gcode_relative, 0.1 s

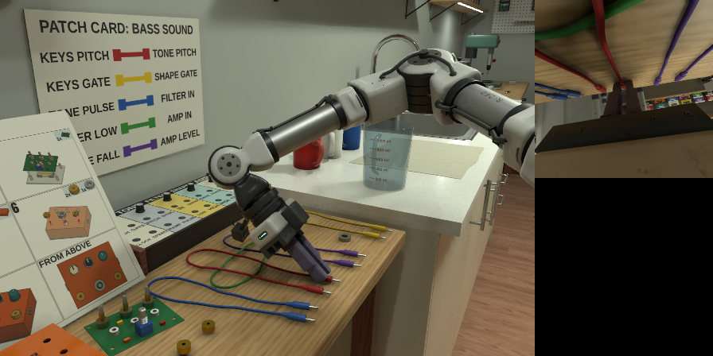R 594 -33 -14, -70 -11 -70, 16 -99 0, 9. Base. Camera 339 546 342, 50 -81 -30, -85 -52 0

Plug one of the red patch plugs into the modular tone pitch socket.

G91 G1 X3.5 Y-0.1 Z8.2 A0.1 B-1.1 C0.0 S0.0
